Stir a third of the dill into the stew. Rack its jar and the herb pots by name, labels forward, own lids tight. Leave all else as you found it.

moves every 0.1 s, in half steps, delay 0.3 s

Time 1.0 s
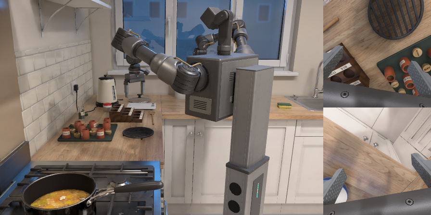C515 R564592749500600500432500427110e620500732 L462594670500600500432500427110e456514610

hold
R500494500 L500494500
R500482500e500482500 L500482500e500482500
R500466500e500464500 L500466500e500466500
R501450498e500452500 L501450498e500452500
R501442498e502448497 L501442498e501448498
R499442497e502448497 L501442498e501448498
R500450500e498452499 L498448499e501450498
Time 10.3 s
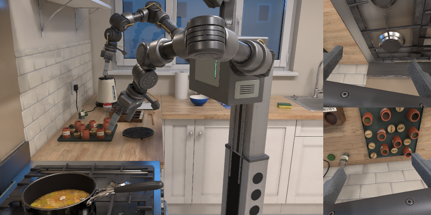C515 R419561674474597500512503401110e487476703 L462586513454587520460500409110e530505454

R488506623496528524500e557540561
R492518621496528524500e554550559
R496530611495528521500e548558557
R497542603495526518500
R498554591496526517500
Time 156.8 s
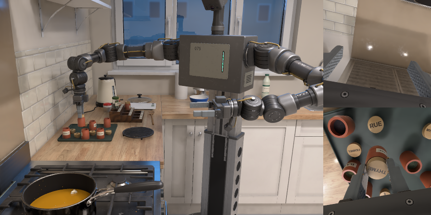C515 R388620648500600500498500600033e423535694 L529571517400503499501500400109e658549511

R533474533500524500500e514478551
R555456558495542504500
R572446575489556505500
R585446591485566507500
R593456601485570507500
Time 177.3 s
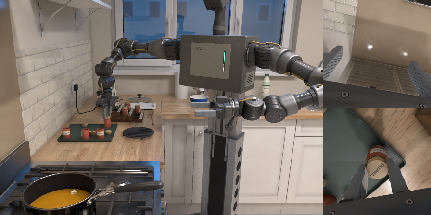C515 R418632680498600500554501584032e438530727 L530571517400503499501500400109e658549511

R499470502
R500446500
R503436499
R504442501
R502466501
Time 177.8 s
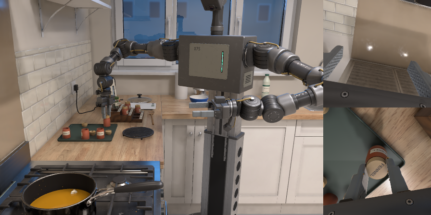C515 R418629680500600500554500584032e439529728 L528572517400503499501500400109e658549510

hold
hold
R498500499
hold
hold
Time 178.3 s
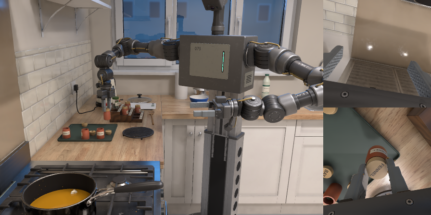C515 R418620681500600500554500584032e442528731 L529571517400503499501500400109e658549511

hold
hold
R507484517500522500500
R517464539500548500500
R532440566500580500500e555456558
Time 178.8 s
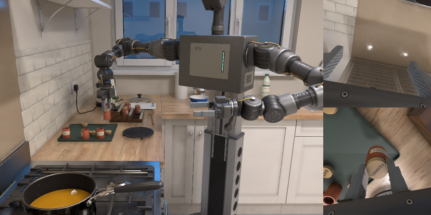C515 R418620680500600500554500584032e441528731 L529571517400503499501500400109e658549510

R543426586498604499500e572424565
R549422602500618500500e590394567
R550428610500624500500e603386559
R552448614501622498500e607404552
R553474617500622500500e610438549
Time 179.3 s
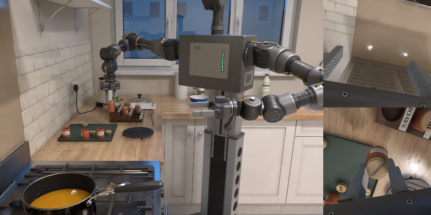C515 R424608694500600500591500541032e451520741 L529571517400503499501500400109e658549511

R552514614500624500500e596476544
R548548603500616500500e575510540
R536566578498592499500
R522570552500564500500
R512568525501534498500
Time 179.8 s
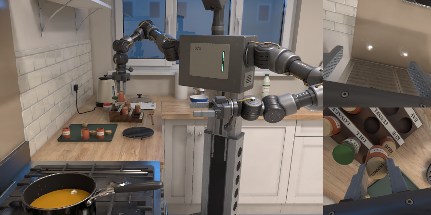C515 R437602721500600500582501442032e476501754 L529572517400503499501500400109e658549510

R506564509
R502552501
R500540500
R500530500
R500526500
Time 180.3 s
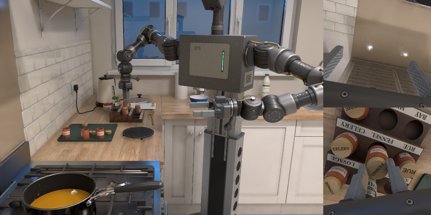C515 R442618731501600500553500415032e481509758 L529572517400503499501500400109e658549511

R500516500
hold
hold
hold
hold
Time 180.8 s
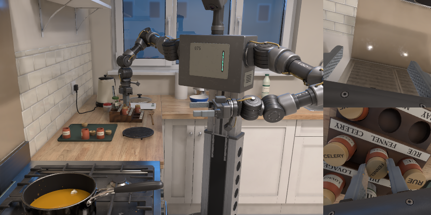C515 R442625731501600500553500415032e478513757 L529571517400503499501500400109e658549511

R500502500499500502515
hold
hold
hold
R500486500e506498502
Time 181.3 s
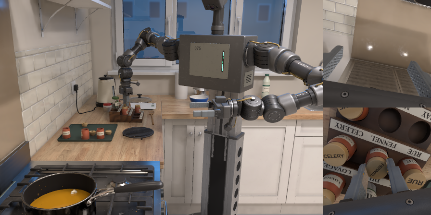C515 R442625731500600500553500415036e478513757 L529571517400503499501500400109e658549511

R500462500e515484503
R499436497e522466503
R502416494e527450499
R496416471500502500500e510456492
R489434432e475474480
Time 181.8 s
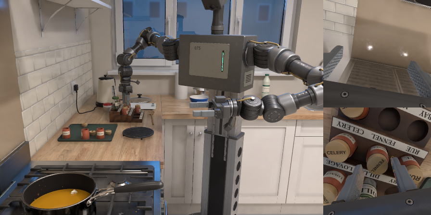C515 R441621731500600500553500415047e479512758 L529571517400503499501500400109e658549511

R479466393501504498500e433498471
R475496368501504498500e399524457
R471520356500504500500e378544440
R473532353500504500500e374558429
R475540356498504499500e377570415
